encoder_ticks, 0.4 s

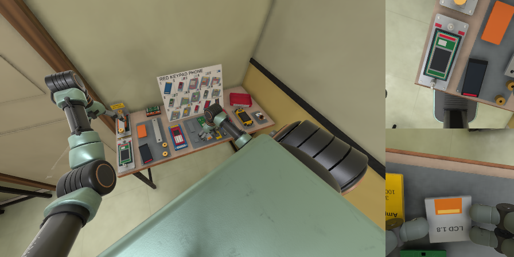R joints -2 27 99 28 -96 -82, 409 -370 19, 0 2 -100, 7 100 2, 36, tips 0 -27 129, 12 25 130, -12 25 130. L joints 52 -18 62 -12 -116 99, 626 88 245, 0 0 -100, 0 -100 0, 126, tips 0 75 145, 12 -74 147, -12 -74 147. Torso joints 823. Base. Head -35 55. Camera 113 -43 735, 46 -32 -82, -57 -82 0
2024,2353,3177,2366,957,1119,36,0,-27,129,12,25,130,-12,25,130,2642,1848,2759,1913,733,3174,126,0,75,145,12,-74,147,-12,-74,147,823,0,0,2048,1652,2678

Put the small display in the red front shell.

2144,2201,3123,2211,881,1134,21,0,-24,128,12,22,130,-12,22,130,2643,1849,2758,1914,734,3174,126,0,75,145,12,-74,147,-12,-74,147,823,0,0,2048,1653,2677
